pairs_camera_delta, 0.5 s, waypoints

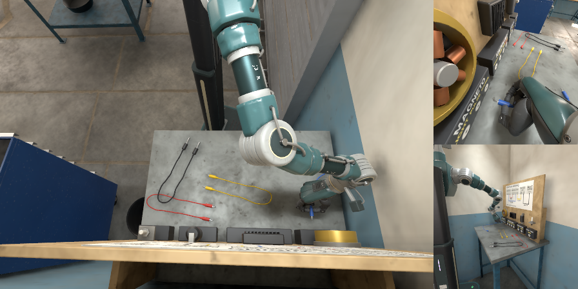R 316 226 784, 15 75 64, -97 -1 24, 1, tips 18 35 106, 19 56 107, 6 45 64, -10 42 57, -22 42 52. Base. Camera 1705, -5 -37 -93

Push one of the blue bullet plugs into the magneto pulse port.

position x=+0 y=+10 z=+1 rotation rx=-0.2 ry=+0.1 rz=-0.2 grip=-1 thumb thumb_x=+0 thumb_y=+2 thumb_z=-1 index index_x=+0 index_y=-2 index_z=-1 middle middle_x=+0 middle_y=-1 middle_z=+0 ring ring_x=+0 ring_y=+1 ring_z=+1 little little_x=+0 little_y=+0 little_z=+0 | base forward=+0 left=+0 turn_left=+0.0
